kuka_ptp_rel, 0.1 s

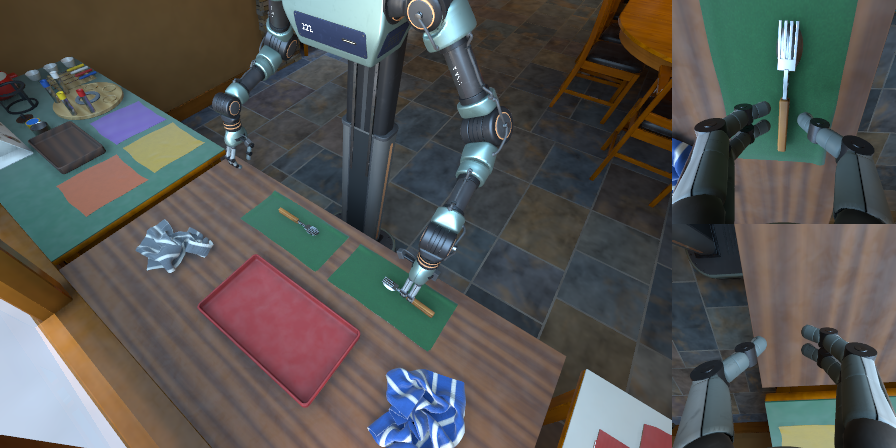R joints -28 22 107 21 -77 6, 265 -327 864, 2 3 -100, 100 0 2, 38, tips 0 -28 145, 12 27 147, -12 27 147. L joints -15 37 82 41 -64 -10, 332 469 842, 8 -3 -100, -99 6 -8, 29, tips 0 24 145, 12 -22 146, -12 -23 147. Torso joints 920. Base. Camera 827 569 1724, -49 -38 -78, -61 79 0

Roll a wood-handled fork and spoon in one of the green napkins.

R: PTP_REL {A1 0.17, A2 -1.98, A3 0.05, A4 -1.19, A5 -0.17, A6 -0.65}
R: GRIP(37.0)
R: SET_thumb({thumb_x 0.0, thumb_y 1.2, thumb_z 0.0})
L: PTP_REL {A1 -0.30, A2 -0.20, A3 0.52, A4 0.34, A5 -0.38, A6 0.16}
L: GRIP(27.3)
L: SET_thumb({thumb_x 0.0, thumb_y -3.4, thumb_z -0.2})
L: SET_index({index_x 0.0, index_y 3.3, index_z -0.2})
L: SET_middle({middle_x 0.0, middle_y 2.4, middle_z -1.1})
